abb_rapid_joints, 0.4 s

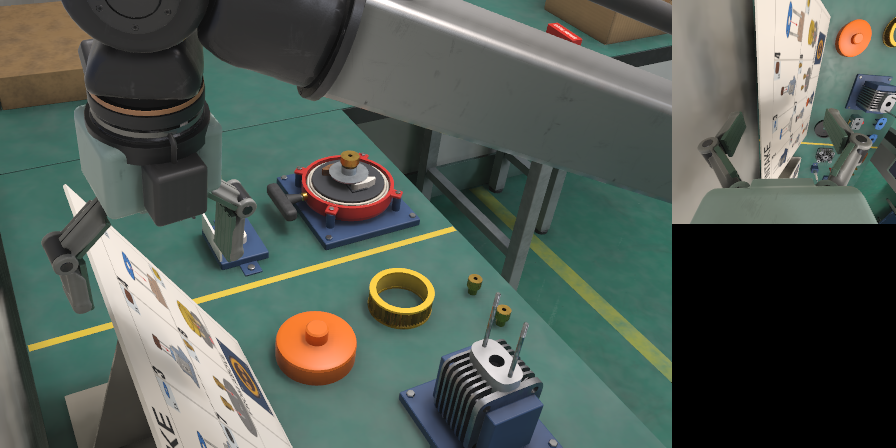R joints -72 109 206 259 -6 -106 -116, 344 833 291, 11 2 -99, 11 -99 -1, 96. Torso joints 539. Base. Camera -43 912 643, 69 -39 -62, -45 -89 6
MoveAbsJ [-71.9,109.4,205.5,258.9,-5.7,-106.5,-116.3], vmax, fine, tool0;
g_MoveTo 96.0;
Set_torso [539.5];
Set_base [0.0,0.0,0.0];

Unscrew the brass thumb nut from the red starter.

MoveAbsJ [-65.0,110.2,189.0,241.4,-4.0,-107.3,-104.9], vmax, fine, tool0;
